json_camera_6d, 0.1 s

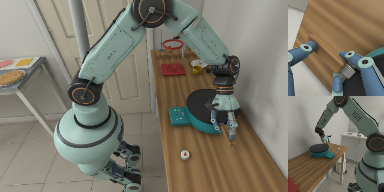R 320 137 624, 8 98 16, 2 -16 99, 33, tips 0 -48 148, 9 9 148, -8 9 148. Base. Camera 625, -8 -74 -67
{"arm": {"position": [0.320, 0.137, 0.624], "rotation": [-0.997, 0.076, 0.029, 0.016, -0.163, 0.986], "gripper": 0.033, "thumb": [0.000, -0.048, 0.148], "index": [0.009, 0.009, 0.148], "middle": [-0.008, 0.009, 0.148]}, "base": [0.000, 0.000, 0.000]}

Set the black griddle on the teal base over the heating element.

{"arm": {"position": [0.321, 0.142, 0.629], "rotation": [-0.997, 0.076, 0.030, 0.015, -0.188, 0.982], "gripper": 0.017, "thumb": [0.000, -0.043, 0.148], "index": [0.000, 0.002, 0.142], "middle": [0.000, 0.001, 0.142]}, "base": [0.000, 0.000, 0.000]}
